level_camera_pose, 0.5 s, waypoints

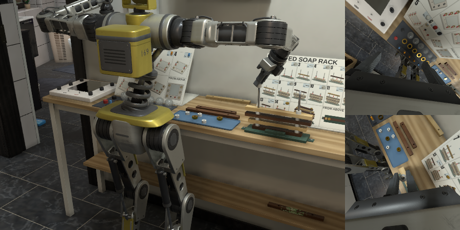R 326 460 1515, -39 83 40, 71 0 70, 19. L -318 356 1921, 0 100 0, 100 0 -2, 110. Base. Camera 670, -1 36 93, 100 4 0
R581615629461583540571500570019 L421589730500600500600500498110 B500500500

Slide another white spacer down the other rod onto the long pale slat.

R582630629461583540571500570015
